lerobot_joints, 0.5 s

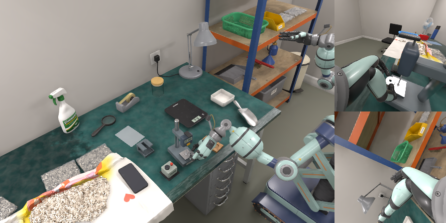R joints 48 14 -18 134 16 -90 125, 555 -91 377, 61 79 4, 77 -58 -26, 96, tips 15 -12 123, 21 106 124, 4 106 125, -13 107 122. L joints 16 48 12 90 -4 -90 115, 500 713 57, 57 33 -75, 51 -86 0, 14, tips 17 -26 107, 18 -65 108, 6 -44 66, -10 -42 59. Torso joints 259. Camera -94 1339 1072, 58 -48 -65, -66 -75 -4
{"right_j1.pos": 47.8, "right_j2.pos": 14.0, "right_j3.pos": -17.8, "right_j4.pos": 134.2, "right_j5.pos": 16.0, "right_j6.pos": -89.8, "right_j7.pos": 124.7, "right_grip.pos": 100, "right_thumb_x.pos": 14.9, "right_thumb_y.pos": -12.0, "right_thumb_z.pos": 123.1, "right_index_x.pos": 21.1, "right_index_y.pos": 105.6, "right_index_z.pos": 124.2, "right_middle_x.pos": 3.9, "right_middle_y.pos": 106.3, "right_middle_z.pos": 125.3, "right_ring_x.pos": -12.5, "right_ring_y.pos": 106.7, "right_ring_z.pos": 121.6, "left_j1.pos": 15.7, "left_j2.pos": 47.7, "left_j3.pos": 11.8, "left_j4.pos": 90.3, "left_j5.pos": -4.0, "left_j6.pos": -90.2, "left_j7.pos": 115.3, "left_grip.pos": 15, "left_thumb_x.pos": 16.9, "left_thumb_y.pos": -25.5, "left_thumb_z.pos": 106.5, "left_index_x.pos": 17.7, "left_index_y.pos": -65.4, "left_index_z.pos": 107.7, "left_middle_x.pos": 6.2, "left_middle_y.pos": -43.8, "left_middle_z.pos": 66.3, "left_ring_x.pos": -10.3, "left_ring_y.pos": -41.8, "left_ring_z.pos": 58.9, "t1.pos": 259.3}

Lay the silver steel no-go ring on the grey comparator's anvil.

{"right_j1.pos": 47.8, "right_j2.pos": 14.0, "right_j3.pos": -17.8, "right_j4.pos": 134.2, "right_j5.pos": 16.0, "right_j6.pos": -89.8, "right_j7.pos": 124.7, "right_grip.pos": 100, "right_thumb_x.pos": 14.9, "right_thumb_y.pos": -12.0, "right_thumb_z.pos": 123.1, "right_index_x.pos": 21.1, "right_index_y.pos": 105.6, "right_index_z.pos": 124.3, "right_middle_x.pos": 3.9, "right_middle_y.pos": 106.3, "right_middle_z.pos": 125.3, "right_ring_x.pos": -12.6, "right_ring_y.pos": 106.7, "right_ring_z.pos": 121.6, "left_j1.pos": 16.7, "left_j2.pos": 46.9, "left_j3.pos": 10.7, "left_j4.pos": 88.5, "left_j5.pos": -4.9, "left_j6.pos": -88.9, "left_j7.pos": 115.9, "left_grip.pos": 12, "left_thumb_x.pos": 16.9, "left_thumb_y.pos": -26.9, "left_thumb_z.pos": 105.9, "left_index_x.pos": 18.3, "left_index_y.pos": -61.9, "left_index_z.pos": 106.2, "left_middle_x.pos": 6.2, "left_middle_y.pos": -43.8, "left_middle_z.pos": 66.4, "left_ring_x.pos": -10.6, "left_ring_y.pos": -42.3, "left_ring_z.pos": 59.0, "t1.pos": 259.3}
